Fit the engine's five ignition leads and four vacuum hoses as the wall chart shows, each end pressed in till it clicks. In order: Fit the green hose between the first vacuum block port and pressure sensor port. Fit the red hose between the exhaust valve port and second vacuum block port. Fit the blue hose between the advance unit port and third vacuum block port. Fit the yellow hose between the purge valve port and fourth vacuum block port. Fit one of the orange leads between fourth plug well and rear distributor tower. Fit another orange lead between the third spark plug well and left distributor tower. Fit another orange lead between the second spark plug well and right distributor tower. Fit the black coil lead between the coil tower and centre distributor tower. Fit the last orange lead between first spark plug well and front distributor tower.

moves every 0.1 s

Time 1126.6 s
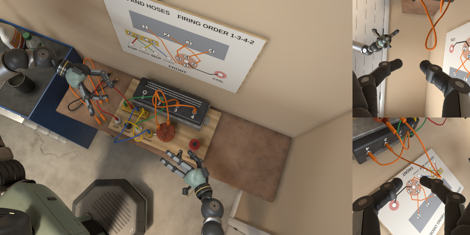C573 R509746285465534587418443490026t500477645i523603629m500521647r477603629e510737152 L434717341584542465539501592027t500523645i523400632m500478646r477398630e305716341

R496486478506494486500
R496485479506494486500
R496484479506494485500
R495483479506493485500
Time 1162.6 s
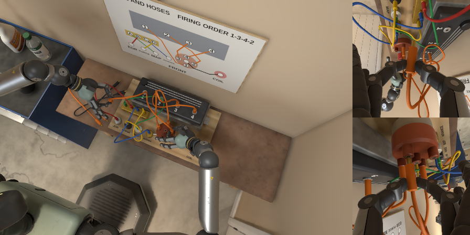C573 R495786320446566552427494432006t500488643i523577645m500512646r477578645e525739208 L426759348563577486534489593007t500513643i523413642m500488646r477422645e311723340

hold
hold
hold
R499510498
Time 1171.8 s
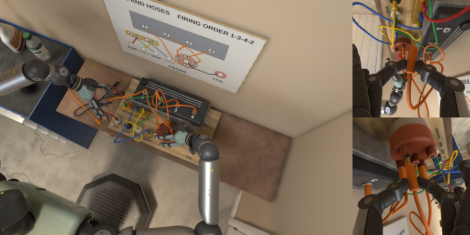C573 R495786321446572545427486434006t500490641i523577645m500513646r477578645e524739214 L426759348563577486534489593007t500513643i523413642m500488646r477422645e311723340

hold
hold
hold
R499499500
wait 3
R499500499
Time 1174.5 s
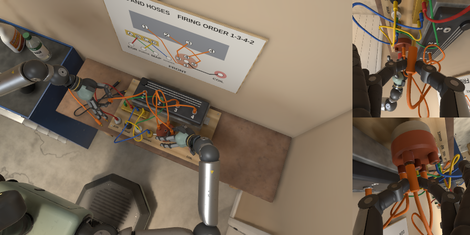C573 R495789320446570546427487433006t500491641i523577645m500514646r477578645e524740214 L425759348563576486534489593007t500513643i523413642m500489646r477422645e311723340

R501517497
hold
R500512498
R500507498
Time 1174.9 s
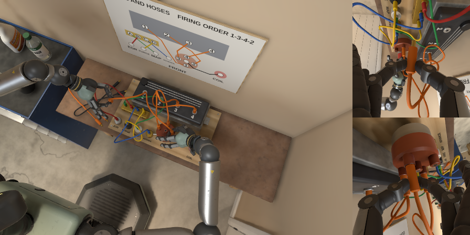C573 R495790320446571545427487433006t500491641i523577645m500514646r477578645e524740214 L425759348563577486534489593007t500513643i523413642m500489646r477422645e312723340

R499503498
R499503498
R499503498
hold
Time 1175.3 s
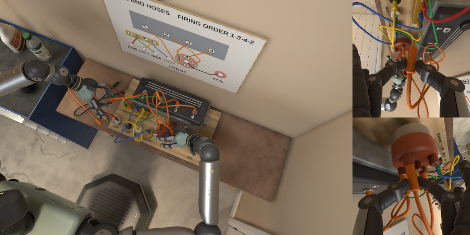C573 R495790320446571545427486433006t500490641i523577645m500514646r477578645e524740214 L426759348563577486534489593007t500513643i523413642m500489646r477422645e311723340

hold
Rt500526484m500453465
Rt500509496m500481492
Rt500499500m500500501
hold
Rm500499500
Rt500499500m500499499
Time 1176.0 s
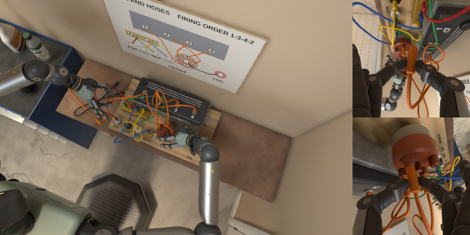C573 R496790320446571545427486434010t500488641i523577645m500516648r477578645e524740214 L426759348563577486534489593007t500513643i523413642m500489646r477422645e311723340

Rt500496501i500503499m500502499r500503499
Rt500491502i500510495m500505499r500510495
Rt500488503i500514493m500506499r500514492
Rt500490503i500517490m500504500r500514492
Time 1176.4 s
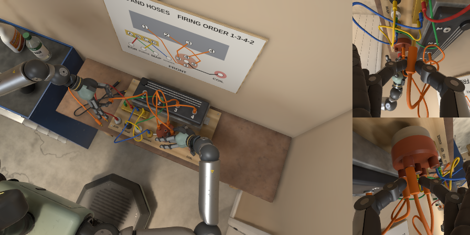C573 R495791320446572544427486434020t500482643i523585641m500520647r477586641e524740214 L426759348563577486534489593007t500513643i523413642m500489646r477422645e311723340

R500498499t500495502i500515490m500501500r500513491
R504497496t500499501i500511492r500510493
R509496492i500507494r500508494
R515494486
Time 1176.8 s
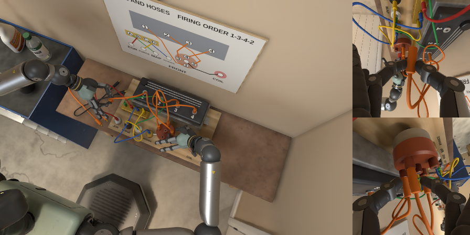C573 R498790318446572544427486434026t500477644i523600631m500521647r477600631e524740212 L426759348563577486534489593007t500513643i523413642m500489646r477422645e311723340

R518492483500501501500i500502498r500502498
R513488485498504504500i500502499r500501499
R507485488496507507500
R504482491495509510500r500503497
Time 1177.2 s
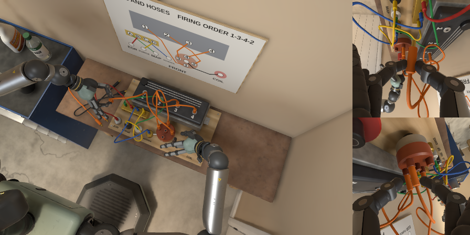C573 R504785312445570546424480438026t500478645i523603629m500521647r477601631e525737207 L426759348563577486534489593007t500513643i523413642m500489646r477422645e311723340

R504481492495510512500
R505481494495510512500
R505482495494510512500
R505485497494510512500
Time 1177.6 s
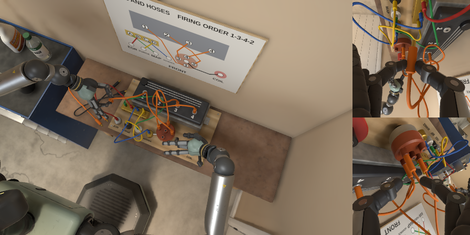C573 R506777310440563549421461453026t500478645i523603629m500521647r477600631e525736203 L426759348563577486534489593007t500513643i523413642m500489646r477422645e311723340

R505487498495511512500
R505488500495511512500e500497495
R505489502495511512500
R507490506495510512500
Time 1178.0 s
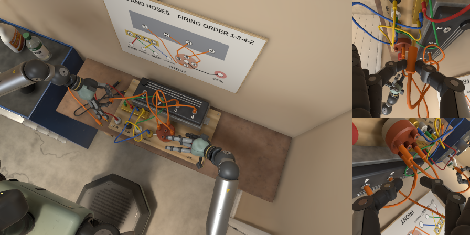C573 R509772310438556554423444469026t500478645i523603629m500521647r477600631e524735200 L426759348563577486534489593007t500513643i523413642m500489646r477422645e311723340

R510492509494510512500
R512492512494511512500
R512492514495511512500
R511492516495511512500
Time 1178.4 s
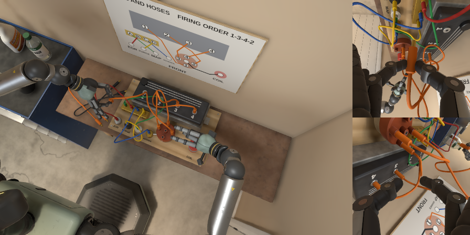C573 R515769315437549560432428487026t500478645i523603629m500521647r477600631e525736203 L426759348563577486534489593007t500513643i523413642m500489646r477422645e311723340

R511492517495510512500
R510494517495510511500
R508495518495511511500
R505496517495511512500
